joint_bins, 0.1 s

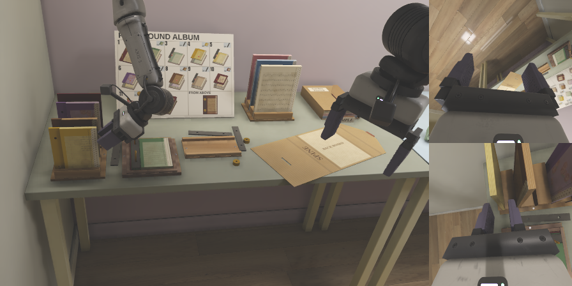R joints 26 47 -91 84 -9 -75 -41, 360 -420 121, 47 -60 -64, -79 -62 0, 30. L joints 39 39 -52 110 55 -92 -139, 473 183 389, 9 -14 -99, -24 -96 12, 94. Torso joints 759. Base. Camera 1021 177 693, -77 -33 -54, -45 89 9

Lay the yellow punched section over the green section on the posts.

131 126 124 119 130 134 131 81 128 128 128 128 128 128 128 255 128 128 128 128
